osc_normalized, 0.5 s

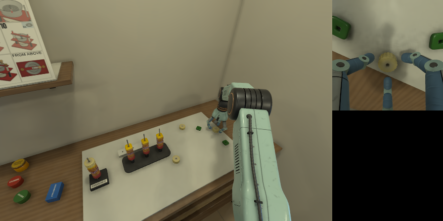R 498 -409 44, 1 0 -100, 100 1 1, 59, tips 0 -37 147, 32 19 146, -33 19 146. Base. Camera 48 172 695, 71 -35 -61, -44 -90 0

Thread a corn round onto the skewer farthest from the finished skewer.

[0.001, 0.003, -0.050, 0.000, 0.000, 0.000, 0.40, 0.000, 0.048, 0.000, -0.034, -0.022, 0.000, 0.030, -0.019, 0.000, 0.000, 0.000, 0.000]
